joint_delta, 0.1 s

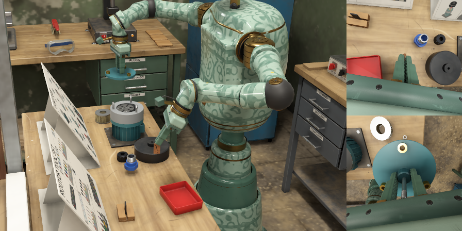R joints 90 55 -86 111 124 -111 81, 436 -259 200, 0 0 -100, 18 -98 0, 27. L joints 89 80 -102 133 73 -68 73, 419 313 161, 49 -9 -87, -17 -99 1, 3. Torso joints 399. Base. Camera 822 1706 979, -27 -85 -45, -96 29 4

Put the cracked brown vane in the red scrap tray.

R502500500501502498502474 L466581492472483597359497 B500500500
